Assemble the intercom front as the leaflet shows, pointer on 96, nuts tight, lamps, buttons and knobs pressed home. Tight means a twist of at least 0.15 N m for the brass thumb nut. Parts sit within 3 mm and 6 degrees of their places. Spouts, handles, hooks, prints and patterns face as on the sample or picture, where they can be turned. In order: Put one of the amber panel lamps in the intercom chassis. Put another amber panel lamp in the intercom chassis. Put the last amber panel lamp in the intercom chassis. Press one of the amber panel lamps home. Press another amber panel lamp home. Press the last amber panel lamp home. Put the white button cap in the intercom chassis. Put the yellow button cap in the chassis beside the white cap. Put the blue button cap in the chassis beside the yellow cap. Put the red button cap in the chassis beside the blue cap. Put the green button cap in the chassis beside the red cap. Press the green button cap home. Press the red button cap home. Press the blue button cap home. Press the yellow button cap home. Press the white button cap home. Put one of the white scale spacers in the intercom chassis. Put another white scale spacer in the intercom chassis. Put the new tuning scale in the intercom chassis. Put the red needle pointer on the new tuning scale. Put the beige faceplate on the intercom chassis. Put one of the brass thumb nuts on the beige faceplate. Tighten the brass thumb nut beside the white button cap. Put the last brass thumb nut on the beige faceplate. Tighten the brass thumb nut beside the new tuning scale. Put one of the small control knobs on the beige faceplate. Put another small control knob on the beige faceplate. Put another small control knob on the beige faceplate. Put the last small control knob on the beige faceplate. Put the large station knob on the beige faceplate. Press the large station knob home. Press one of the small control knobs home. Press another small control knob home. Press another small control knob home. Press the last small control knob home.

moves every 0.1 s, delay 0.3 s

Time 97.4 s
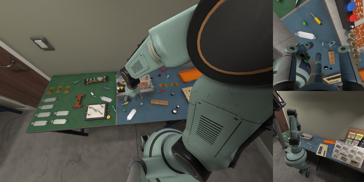C559 R496635322500600500578500563033t500475646i521513647m479512647e533506280 E495560

R482518489500502500500
R475524484500503500500
R472530481500503500500
R472533481500503500500
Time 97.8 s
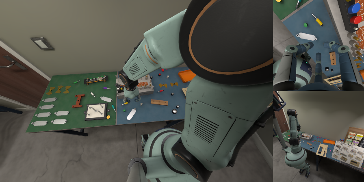C559 R493638320500600500579500562033t500475646i521513647m479512647e531507281 E495560

R478530486501503500500
R485524490501502501500
R493515495
R498508498
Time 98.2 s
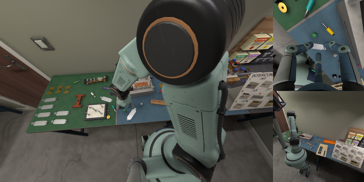C559 R481651313501600500581499558033t500475646i521513647m479512647e519513286 E495560

R500503500
R500501500
hold
hold
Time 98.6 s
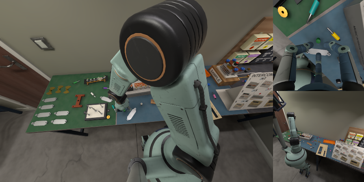C559 R478657311500600500582500557033t500475646i521513647m479512647e512518288 E495560

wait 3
R500504500t500502499i497498498m502499499
R499508500t500506498i491495496m508495497
R499513501t500502500i497498499m503498499
R498517501t500506498i493495497m507496497
R499517501t500497501i504502502m497502502
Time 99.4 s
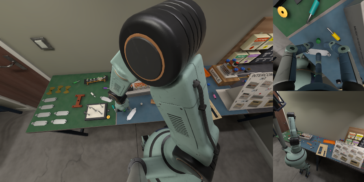C559 R478658311500600500582500557032t500476646i520512646m479512646e511518288 E495560

R499514500t500502499i497498499m503498499
R500510500t500497502i505503503m496502503
R500506500m497502502
R500503500
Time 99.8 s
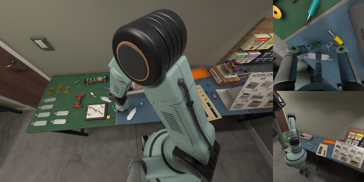C559 R478664311500600500582500557020t500481645i514508644m485509644e508523291 E495560

hold
hold
Rt500506500i495497500m505497500
hold
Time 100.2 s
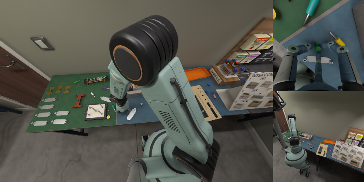C559 R478667311500600500582500557027t500478647i519511647m481511647e506525293 E495560

Rt500506500i495497500m505497500
Rt500506500i495497500m505497500
Rt500503499i496498498m504497498
Rt500507496i490494494m510494494
Rt500512493i485491490m516491490
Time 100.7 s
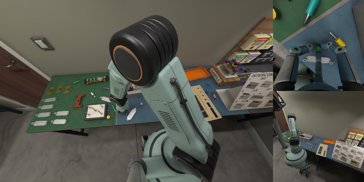C559 R478667311500600500582500557017t500483647i515508647m485509647e506525293 E495560

Rt500513493i484491490m517491490
hold
Rt500513494i484491491m516490490
hold
